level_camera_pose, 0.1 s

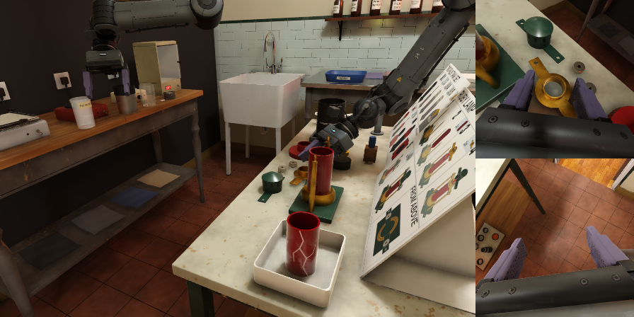R -387 164 887, 12 82 -56, -98 0 -21, 94. L 192 367 794, -78 60 -17, -22 0 98, 60. Base. Camera 415, -2 40 91, 100 4 0
R403541472512582444402500479094 L548592448422560483478500598060 B500500500

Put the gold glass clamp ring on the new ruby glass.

L546595448
